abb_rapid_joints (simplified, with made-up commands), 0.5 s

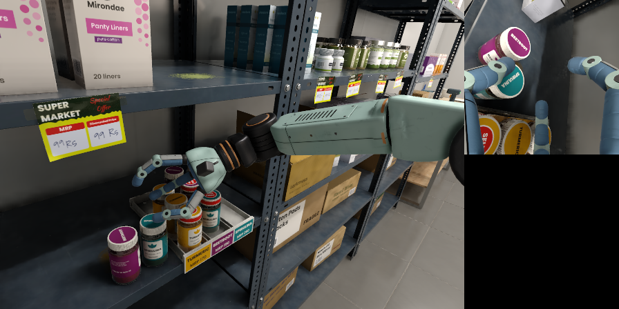R joints -7 3 95 69 59 -40, 528 267 1006, 26 85 -45, 89 -4 45, 69, tips 0 -42 146, 36 21 146, -37 21 146. Torso joints 19. Base. Camera 104 416 1295, 72 -57 -40, -59 -80 8
MoveAbsJ [-7.5,2.6,94.6,68.7,59.1,-39.7], v10, fine, tool0;
g_MoveTo 68.8;
Set_thumb [0.0,-42.4,146.4];
Set_index [36.4,21.1,146.4];
Set_middle [-37.0,21.4,146.4];
Set_torso [19.4];
Set_base [0.0,0.0,0.0];

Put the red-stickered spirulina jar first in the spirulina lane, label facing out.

MoveAbsJ [-12.4,-6.8,103.9,60.8,36.1,-21.9], v80, fine, tool0;
g_MoveTo 69.3;
Set_index [36.3,21.5,146.4];
Set_middle [-36.9,21.0,146.3];
Set_base [0.1,0.0,0.0];
